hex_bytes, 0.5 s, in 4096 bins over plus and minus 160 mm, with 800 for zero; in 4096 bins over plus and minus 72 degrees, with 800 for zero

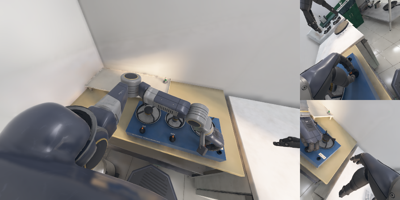R 465 386 54, 0 100 0, 14 0 99, 96, tips 15 -12 123, 21 106 124, 4 106 125, -13 107 122, -28 104 102. L 269 513 140, 0 100 0, -96 0 27, 16, tips 15 -31 124, 24 -63 126, 6 -63 126, -10 -43 56, -22 -42 51. Base. Head 28 50. Camera 611, 0 77 64, 100 0 0

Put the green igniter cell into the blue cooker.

8008008008008008000008008008008008008008008008008008008008008008005369A354F800801734C4E7FE81B8007FF7E47F38007E37F380481584C80481B862800800800800800
